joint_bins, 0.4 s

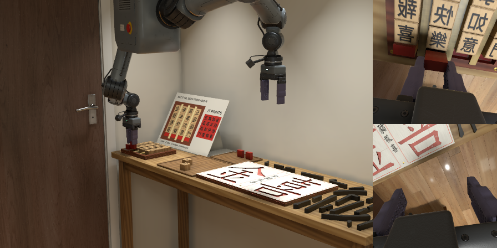R joints -32 107 16 130 -68 0 137, 325 -399 382, 0 0 -100, 0 -100 0, 94. L joints -20 -6 68 94 -62 -71 8, 91 508 69, 0 -1 -100, 25 -97 0, 32. Torso joints 718. Base. Camera -796 -2146 692, 40 90 -19, 91 -41 -2

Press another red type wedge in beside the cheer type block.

128 128 128 128 128 128 128 255 127 129 126 127 132 130 126 1 128 128 128 128
